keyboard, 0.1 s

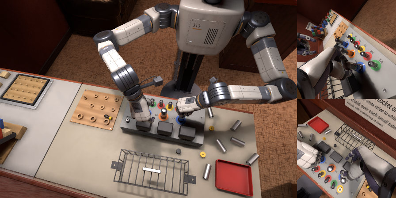R -10 603 264, 32 87 36, 4 37 -93, 26, tips 15 18 124, 15 76 126, 6 43 74, -10 40 66, -21 39 59. L 138 700 297, -3 98 -18, 95 -3 -30, 16, tips 15 -25 124, 16 -66 125, 7 -45 63, -10 -43 56, -22 -41 51. Base. Camera 854, -4 88 47, 100 4 0

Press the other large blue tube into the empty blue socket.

L> f1 x16
